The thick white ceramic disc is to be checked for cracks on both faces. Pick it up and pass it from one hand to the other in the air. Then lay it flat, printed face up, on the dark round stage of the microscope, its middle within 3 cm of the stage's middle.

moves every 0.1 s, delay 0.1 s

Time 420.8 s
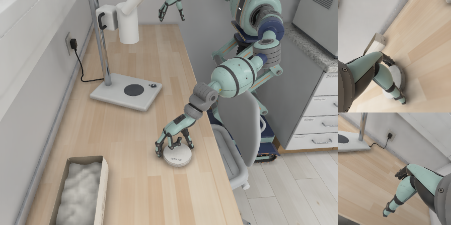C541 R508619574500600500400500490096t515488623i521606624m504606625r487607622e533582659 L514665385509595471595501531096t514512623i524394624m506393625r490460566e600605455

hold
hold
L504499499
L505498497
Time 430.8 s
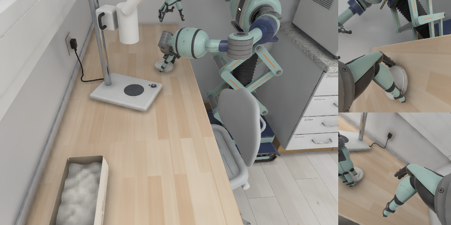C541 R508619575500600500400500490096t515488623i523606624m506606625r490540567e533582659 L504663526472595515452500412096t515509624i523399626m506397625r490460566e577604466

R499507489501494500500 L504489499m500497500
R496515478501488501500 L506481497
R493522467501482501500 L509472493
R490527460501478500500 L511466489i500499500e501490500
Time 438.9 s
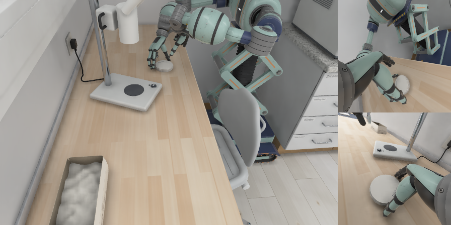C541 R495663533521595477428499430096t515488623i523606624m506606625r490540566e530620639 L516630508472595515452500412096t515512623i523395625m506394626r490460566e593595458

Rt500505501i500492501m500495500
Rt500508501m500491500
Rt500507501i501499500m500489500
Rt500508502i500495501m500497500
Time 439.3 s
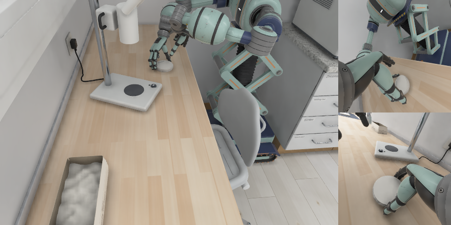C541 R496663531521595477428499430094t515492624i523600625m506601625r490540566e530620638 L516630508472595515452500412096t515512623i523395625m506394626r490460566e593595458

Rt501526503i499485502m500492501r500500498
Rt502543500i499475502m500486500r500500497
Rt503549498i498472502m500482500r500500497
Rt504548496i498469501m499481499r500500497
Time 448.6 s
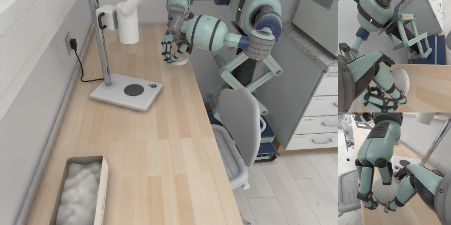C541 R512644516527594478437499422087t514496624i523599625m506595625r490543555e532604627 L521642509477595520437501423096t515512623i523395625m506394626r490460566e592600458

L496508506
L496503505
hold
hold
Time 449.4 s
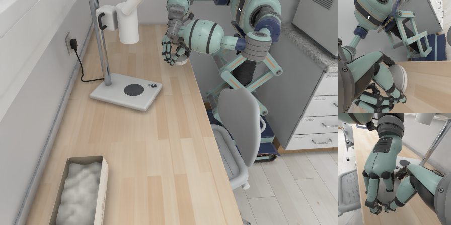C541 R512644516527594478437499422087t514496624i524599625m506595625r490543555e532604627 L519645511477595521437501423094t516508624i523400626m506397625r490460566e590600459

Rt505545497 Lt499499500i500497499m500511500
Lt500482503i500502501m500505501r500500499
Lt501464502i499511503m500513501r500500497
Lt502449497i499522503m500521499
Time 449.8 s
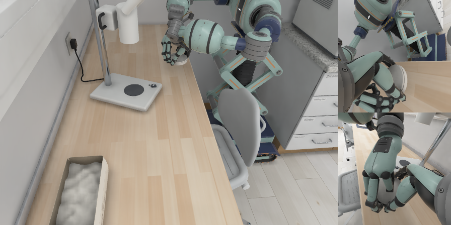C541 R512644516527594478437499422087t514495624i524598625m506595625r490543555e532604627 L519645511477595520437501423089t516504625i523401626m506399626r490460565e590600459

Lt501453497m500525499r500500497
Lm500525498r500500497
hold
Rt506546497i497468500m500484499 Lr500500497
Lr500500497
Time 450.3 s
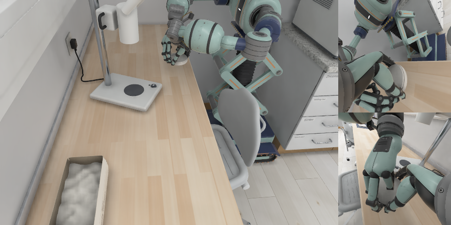C541 R512644516527594478437500422087t514495624i524598625m506595625r490543555e532604627 L519645511477595520437501423087t516503625i524403627m506399626r490460560e590600459

hold
R502499500t503524502i499484502m500492500 Lr500499498
Rt499500500i501500500m501500500
Rt500499500i500501500m500501500
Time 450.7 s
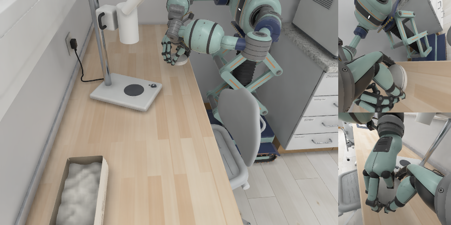C541 R512644516527594478437499422089t514493624i524598625m506595626r490543555e532604627 L519645511477595520437501423087t516503625i524403627m506399626r490459557e590600459

Ri500501500 Lt500454496r500499499
Rt501501501i500501500m500501500
Ri500501500m500502500
Rt501498500i500504500m500505500 Lr499499499
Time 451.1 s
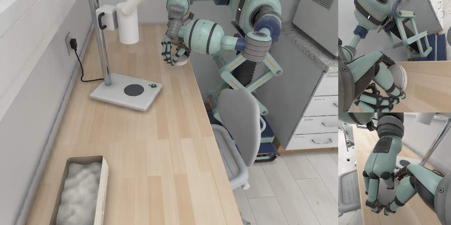C541 R512644516527594477437499422093t513490624i524600625m506596625r490543555e532604627 L519645511477595520437501423087t516503625i524402627m506399626r490458557e590600459

R502499501m500504500
hold
Rt501500500
R498497504t501499500i500502499m500506500r500498504
R491493511r500499505
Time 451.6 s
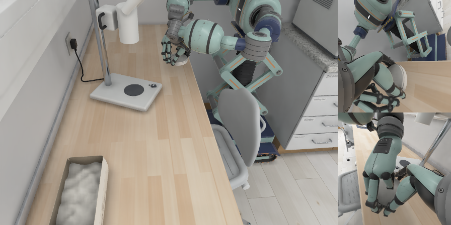C541 R512643516527594477437499422096t514489623i524604625m506600626r490543556e532604628 L519645511477595520437501423087t516503625i524402627m506399626r489457556e590600459

R486488517r500500506e498498508 L500498497500498500500
R485485521r500499506e498494512 L497498491500494500500
R487482524e498496516 L493499482500490501500
R491479528t501500500r500498504 L489499473500485501500
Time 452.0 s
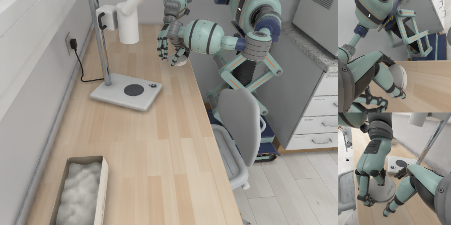C541 R506639523527594477437499422096t514488623i523602625m506606626r490541563e531600634 L518646508476595519441501419087t516503625i524402627m506399626r489457556e591601458

R501478533500501500500 L484499465500480500500e499499501
R515480538500503500500 L480499458500476500500
R528483540500504500500 L478499453500473501500
R536486539501505500500 L478499451500472501500t499455497m501526499
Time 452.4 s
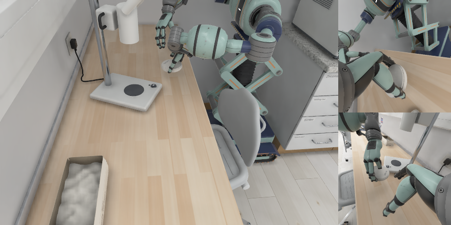C541 R507630537526594476435498424096t515488623i523602625m506606626r490540566e530595650 L510646493472595511467501405087t516503625i524402627m506399626r489457556e595601457

R535489533501505499500 L477499451499472501500
R528492525501503499500 L475499453499473501500e483499507
R518495517500502500500 L466500461500474500500e471498514
R509498508 L454502474500477501500e456498523
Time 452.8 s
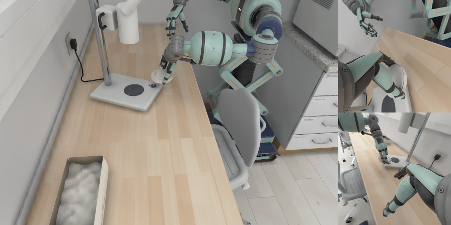C541 R519626550524594475430499428096t515488623i523602625m506606626r490540566e531591662 L499647471470595499507501400087t515503625i525402627m507399626r489457556e593601458

L450505490499483501500
R501499500 L453505502499489501500
L458505510499492500500
L469507511499495501500
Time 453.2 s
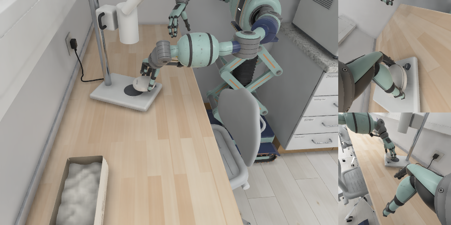C541 R520626551524594475430499429096t515488623i523602625m506606626r490540566e531591663 L479650466471595492529501404087t515503625i525402627m507399626r489457556e575602468

L479511510500498501500t502455496i497519502m499526498
L491509506500499501500
hold
L505498503
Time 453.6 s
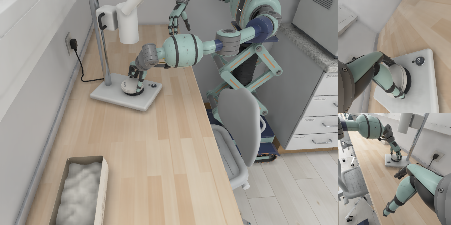C541 R520626551524594475430499429096t515488623i523602625m506606626r490540566e531591663 L470654468472596491533501406087t515502625i524402627m506399626r489457556e567604475

hold
hold
hold
L505497503
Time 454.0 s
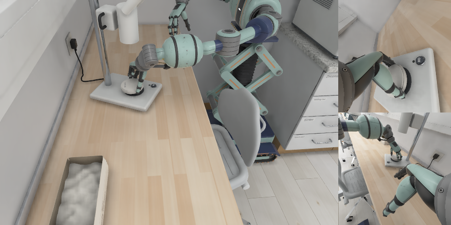C541 R520626551524594475430499429096t515488623i523602625m506606626r490540566e531591663 L470654468471595491533501405087t516502625i524402627m506399626r489457556e567605475

L505496503
hold
hold
hold
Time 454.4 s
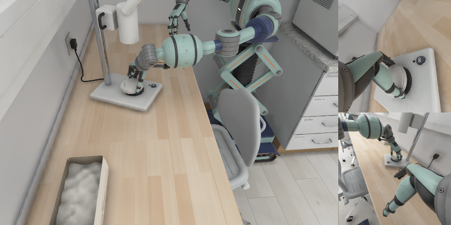C541 R520626551524594475430499429096t515488623i523602625m506606626r490540566e531591663 L470654468471595491533501405087t516502625i524402627m506399626r489457556e567604475

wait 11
L505499503
L506501503
L506503503
L506503503
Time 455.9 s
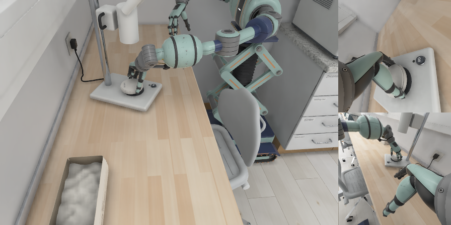C541 R520626551524594475430499429096t515488623i523602625m506606626r490540566e531591663 L470656468471595491533501405087t516502625i524402627m506399626r489457556e567605475

L505503503
L505503503
L506503503
L506503503
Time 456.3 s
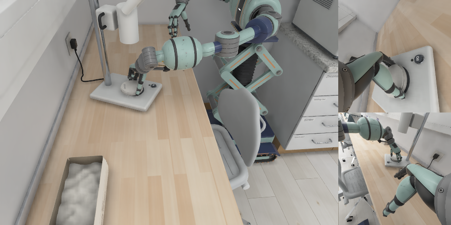C541 R520626551524594475430499429096t515488623i523602625m506606626r490540566e531591663 L470657468471595491533501406087t515503625i524403627m506399626r489457556e567606475

L506505502
L505507502
R501500500 L505499502500500500500
hold
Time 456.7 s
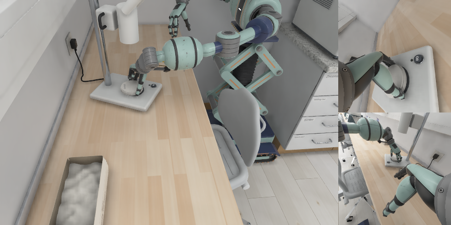C541 R520626551524594475430498429096t515488623i523602625m506606626r490540566e531591663 L470657468471595490533501406087t515503625i523403627m506399626r489457556e567606475

hold
hold
Lt503455497
hold
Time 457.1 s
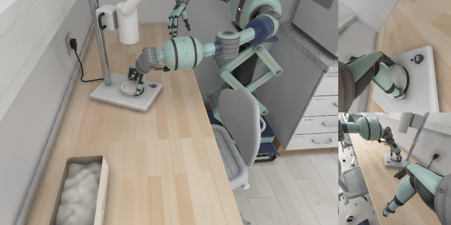C541 R520626551524594475430499429096t515488623i523602625m506606626r490540566e531591663 L470657468471595491533501406087t515503625i524403627m506399626r489457556e567606475

Lt502468500i498513502m501519500
Lt500491502i499504501m500505501
Lt500501500i500499500m500499500
hold
Lt500499500m500499500
Lt500499500i500501500m500499500
Lt500500501i500501500
Li500500501
hold
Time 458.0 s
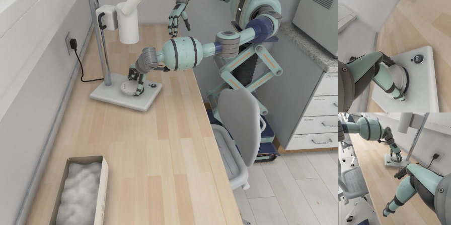C541 R520626551524594475430499429096t515488623i523602625m506606626r490540566e531591663 L470657468471595491533501406093t514506625i524400626m506396626r489457556e567606475

hold
Lt500498500
Lm500501500
hold
Lt501497500
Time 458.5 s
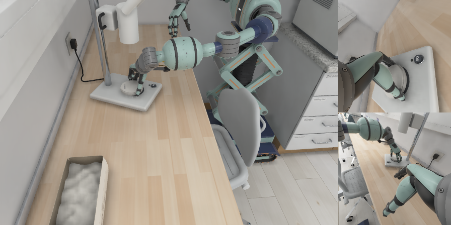C541 R520626551524594475430499429096t515488623i523602625m506606626r490540566e531591663 L470657468471595491533501405093t515506624i524400626m506397626r489457556e567606475

Lt501496501m500501500
Li500501500
Lt500495501
Li500502500
Lt500493501i499503500m500501500
L508492502t500496501i499500500m500498500
L513481502
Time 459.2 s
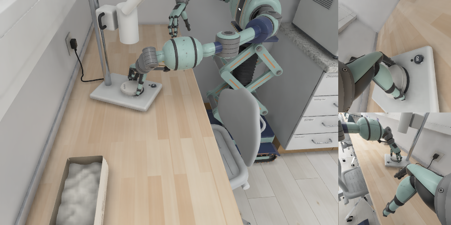C541 R520626551524594475430499429096t515488623i523602625m506606626r490540566e531591663 L470657468471595491533501405091t515505624i524400626m505397626r489457556e568606474

L519476497t501496501m500498500
L524479489t501500500i500497499m500499500
L527487481t500508499i501495499r500502505
L528492475t499510498i501494498m501499500r501503506
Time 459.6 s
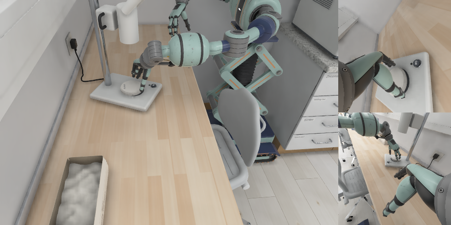C541 R520626551524594475430499429096t515488623i523602625m506606626r490540566e531591663 L477649465470595491533501406089t516502625i523401626m506395626r489457556e577603467

L530492470i501494498r501502508
L532488468t500504499e506496497
L534484467r500500504
L533481468t500501500
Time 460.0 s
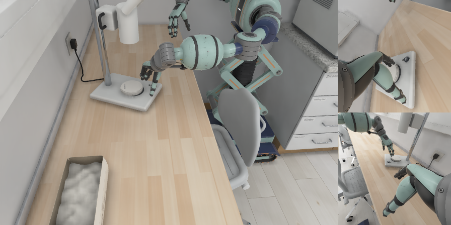C541 R520626551524594475430499429096t515488623i523602625m506606626r490540566e531591663 L487646454471595491533501406096t515511623i524395624m506394626r490460564e584602462

L529484473
L522488480
L514493489
L507496497
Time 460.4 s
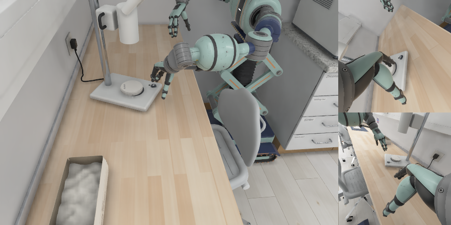C541 R520626551524594475430499429096t515488623i523602625m506606626r490540566e531591663 L499639442470595491533501406096t515512623i524395624m506394626r490460566e591600458

hold
hold
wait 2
L503500501
L502501501
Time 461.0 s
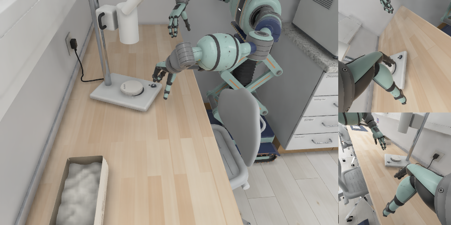C541 R520626551524594475430499429096t515488623i523602625m506606626r490540566e531591663 L499639441471595491533501406096t515512623i524395624m506394626r490460566e591600458

L502501501
hold
hold
hold
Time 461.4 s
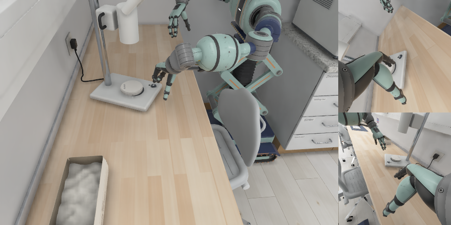C541 R520626551524594475430499429096t515488623i523602625m506606626r490540566e531591663 L499640441471595491533501406096t515512623i524395624m506394626r490460566e591600459

hold
hold
hold
hold
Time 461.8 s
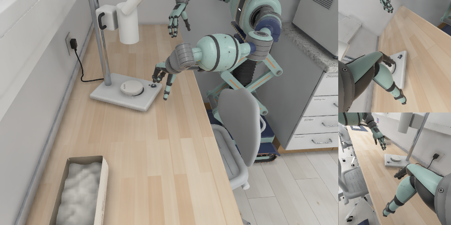C541 R520626551524594475430499429096t515488623i523602625m506606626r490540566e531591663 L499640441471595491533501406096t515512623i524395624m506394626r490460566e591600459

hold
hold
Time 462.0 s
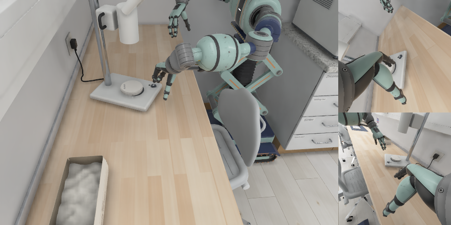C541 R520626551524594475430499429096t515488623i523602625m506606626r490540566e531591663 L499640441471595491533501406096t515512623i524395624m506394626r490460566e591600459

hold
hold
hold
hold
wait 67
done
